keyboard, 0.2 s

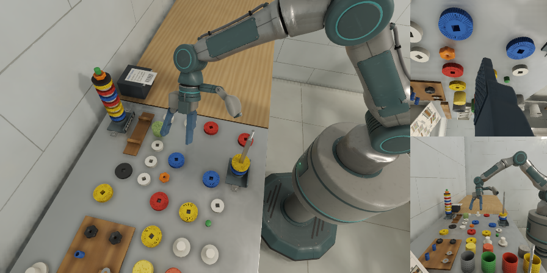R -33 598 385, -4 84 -53, 94 -15 -31, 72. Camera 714, 3 83 55, 100 -4 0

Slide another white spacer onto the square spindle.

> a40 f13 s5 k1 e13 j3
